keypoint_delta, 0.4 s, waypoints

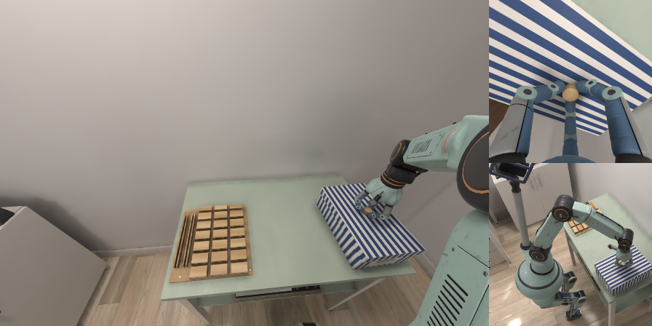R 453 515 349, 1 100 0, -11 0 99, 22, tips 0 -19 146, 16 9 146, -17 10 146. Base. Camera 622, 0 64 77, 100 0 0

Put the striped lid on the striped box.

R500490500505500463495500537t500481500i517510500m484510500 B500500500
